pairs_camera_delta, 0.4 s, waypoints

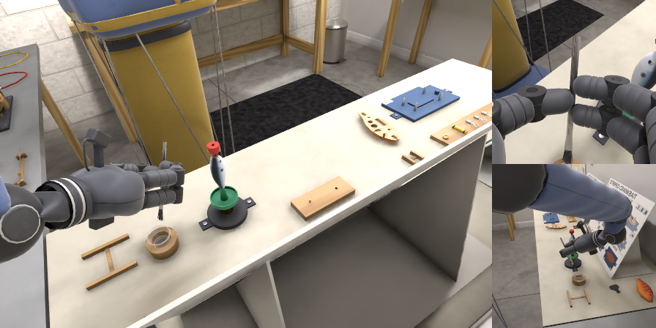R -147 16 528, 36 -15 92, 93 18 -33, 0, tips 0 -12 159, 15 9 160, -15 8 160. Base. Camera 484, -10 -74 -66

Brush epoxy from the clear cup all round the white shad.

position x=-2 y=+30 z=+12 rotation rx=-0.4 ry=+0.3 rz=+0.4 grip=+1 thumb thumb_x=+0 thumb_y=+5 thumb_z=-1 index index_x=+0 index_y=-9 index_z=-7 middle middle_x=+0 middle_y=-10 middle_z=-7 | base forward=+0 left=+0 turn_left=+0.0
